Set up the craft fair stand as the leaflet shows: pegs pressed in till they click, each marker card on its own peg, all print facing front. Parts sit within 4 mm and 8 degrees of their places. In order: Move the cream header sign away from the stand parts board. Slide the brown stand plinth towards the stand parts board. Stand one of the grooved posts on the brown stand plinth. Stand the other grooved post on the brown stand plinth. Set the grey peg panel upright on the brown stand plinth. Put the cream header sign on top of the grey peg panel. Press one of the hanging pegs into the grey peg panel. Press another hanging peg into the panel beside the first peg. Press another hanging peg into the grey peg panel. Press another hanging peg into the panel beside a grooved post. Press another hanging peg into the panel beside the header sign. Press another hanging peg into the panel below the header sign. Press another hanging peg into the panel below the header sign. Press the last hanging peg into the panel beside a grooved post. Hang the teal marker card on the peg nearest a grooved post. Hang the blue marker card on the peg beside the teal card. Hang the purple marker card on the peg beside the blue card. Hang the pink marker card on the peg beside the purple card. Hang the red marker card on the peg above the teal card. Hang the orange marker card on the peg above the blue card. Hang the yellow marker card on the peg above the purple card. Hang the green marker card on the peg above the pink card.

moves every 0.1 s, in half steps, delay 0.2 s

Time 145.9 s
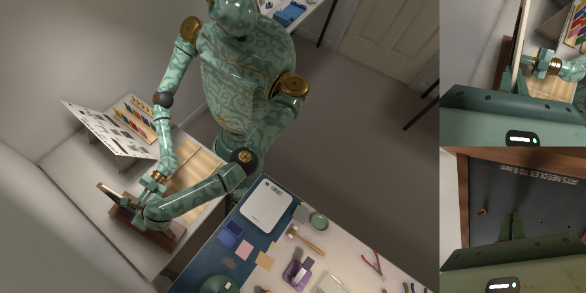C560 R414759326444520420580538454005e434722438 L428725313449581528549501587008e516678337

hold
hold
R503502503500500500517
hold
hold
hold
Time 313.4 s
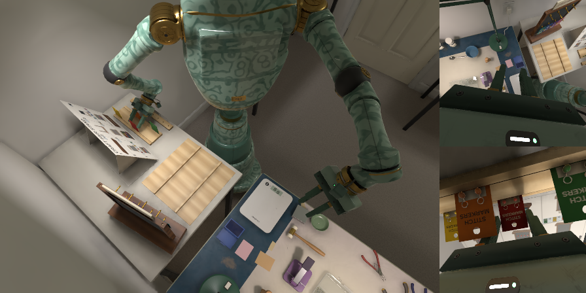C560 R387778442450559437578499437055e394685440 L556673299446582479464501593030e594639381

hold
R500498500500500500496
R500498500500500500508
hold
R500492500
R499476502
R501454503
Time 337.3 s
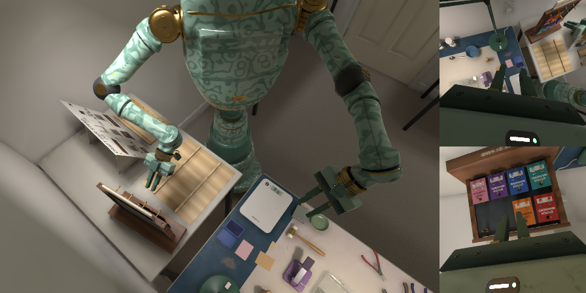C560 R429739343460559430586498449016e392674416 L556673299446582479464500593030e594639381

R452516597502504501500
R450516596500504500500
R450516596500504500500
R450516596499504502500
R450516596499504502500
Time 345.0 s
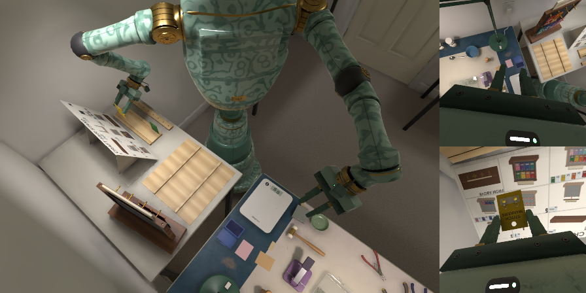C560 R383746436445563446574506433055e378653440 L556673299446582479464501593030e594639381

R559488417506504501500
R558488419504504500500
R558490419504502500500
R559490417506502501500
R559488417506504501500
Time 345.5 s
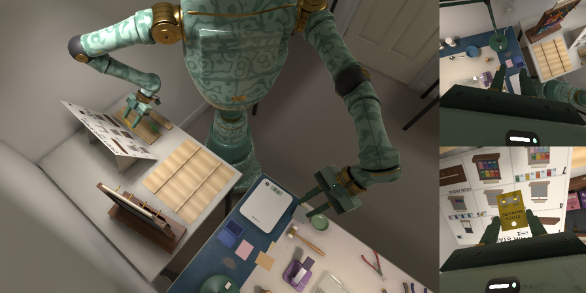C560 R398743413443566452571511431055e378654435 L556673299446582479464501593030e594639381

R557488416504502500500
R555490416503502499500
R552490414503500499500e523540465
R549490410501498498500
R546492407498494499500
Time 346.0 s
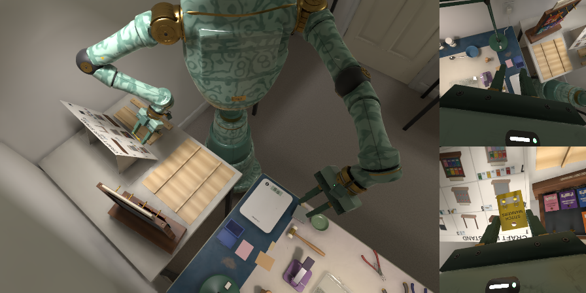C560 R413740390442568455570514430055e383664429 L556673299446582479464501593030e594639381

R543494405496492498500
R536496400493488497500
R526498397488484497500
R517500393482478496500
R511504392480474495500
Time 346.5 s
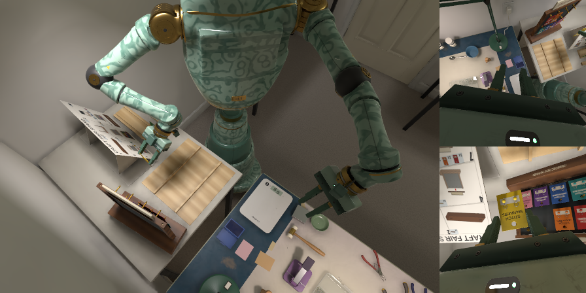C560 R423739363448566445577509437055e390673420 L556673299446582479464501593030e594639381

R501508401480474495500
R490510409485480495500
R483510428491488496500
R484510455496494498500
R487506476
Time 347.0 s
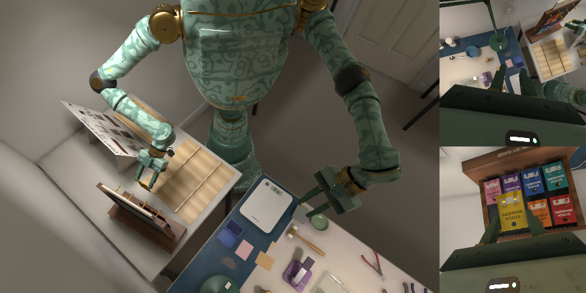C560 R421742339460559430586499450055e392674417 L556673299446582479464501593030e594639381

R491504487
R494502493
hold
R498500499
hold
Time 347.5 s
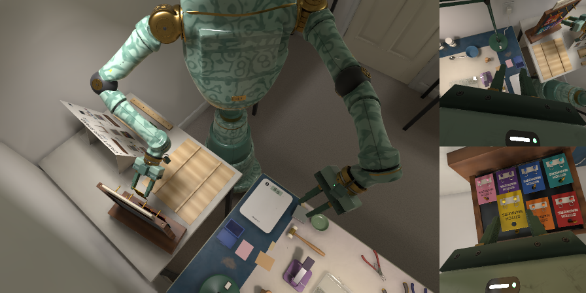C560 R420743336460559430587499450055e393675416 L556673299446582479464501593030e594639381

hold
hold
R498490499
R495478496501498498500
R494476493
R493478492
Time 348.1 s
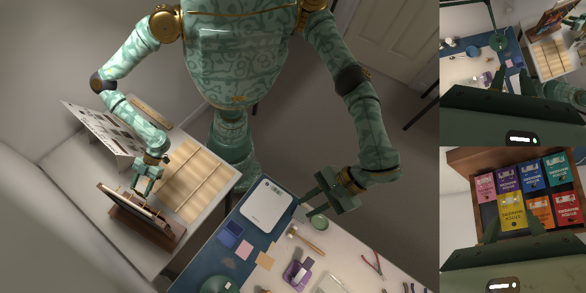C560 R419741335461559430587499451055e392673416 L556673299446582479464501593030e594639381

R494486490
R491494487502500501500
R491498487
R493498488
R494500488
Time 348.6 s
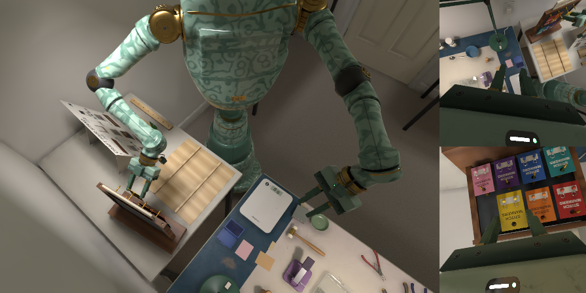C560 R417738332461560430587499451055e391671415 L556673299446582479464501593030e594639381

R494502490
hold
hold
hold
R500500500500500500506
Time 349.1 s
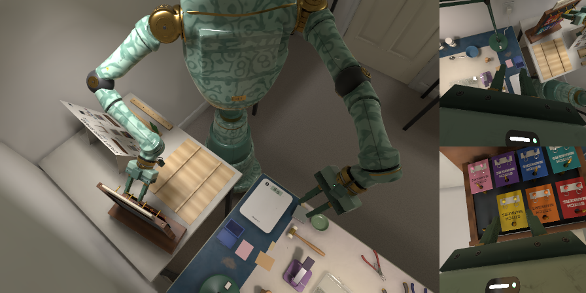C560 R416738330461560430587499451055e391671415 L556673299446582479464501593030e594639381

hold
hold
hold
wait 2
R505496509498500499500
R511492523497502501500
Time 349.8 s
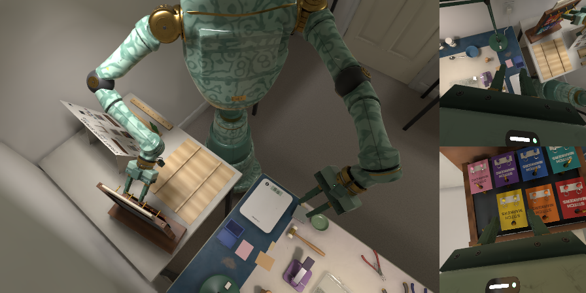C560 R416738330461560430587499451061e391672414 L556673299446582479464501593030e594639381

R512492526497502501500
R507494512
hold
hold
hold
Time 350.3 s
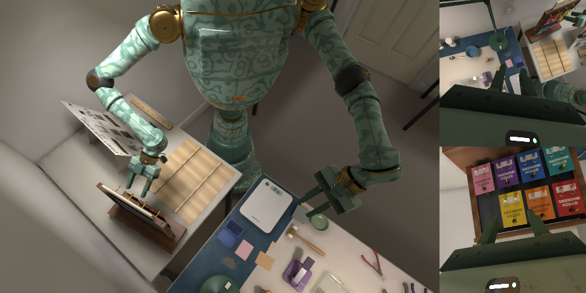C560 R418737333461559429587499451061e391671416 L556673299446582479464501593030e594639381

R499498502500500500460
R499498502500500500460
R499500502500500500460
R500500500500500500488
hold
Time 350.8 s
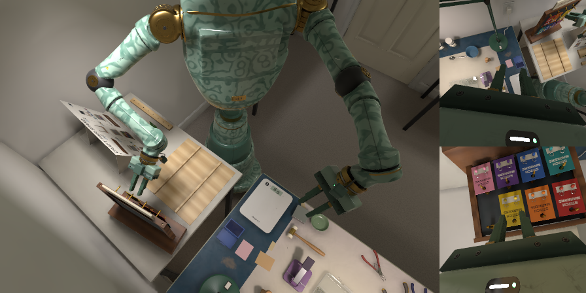C560 R418737333461559429587499450019e391671416 L556673299446582479464501593030e594639381

hold
R499498497
R494498490
R491500487
R493500488
R494498490
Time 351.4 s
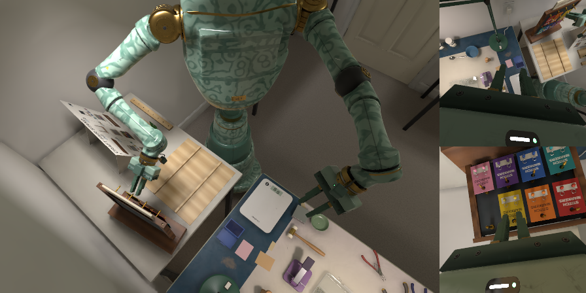C560 R416737331461559429587499450016e391671415 L556673299446582479464501593030e594639381

R495498491
R496500494
R499500497
R507498512
R519498535
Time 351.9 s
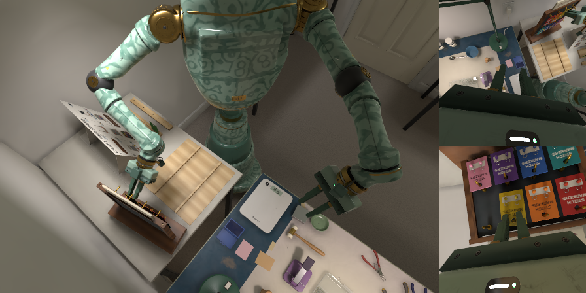C560 R415737329461559429587499451016e391671415 L556673299446582479464501593030e594639381

R525504558
R521508576499502502500
R513514590e487494523
R504520599500504500500
R499522606500506500500
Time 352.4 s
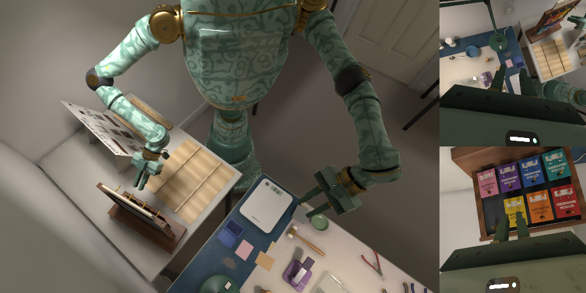C560 R420738343460559430587499450016e389671419 L556673299446582479464500593030e594639381

R498524607500506500500
R496524607499506502500
R497524605
R499524606502504501500
R498522607502506501500
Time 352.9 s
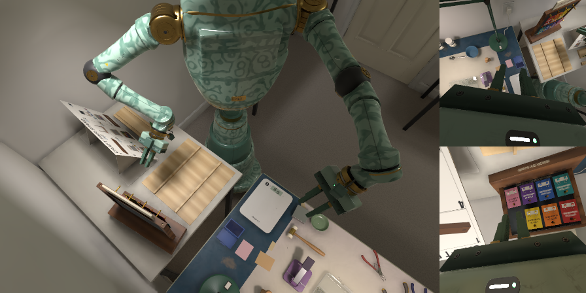C560 R420744371457559431584499446016e386670428 L556673299446582479464501593030e594639381

R497522605499506502500
R497524605499504502500
R498524607500504500500
R498524607500506500500
R499524606
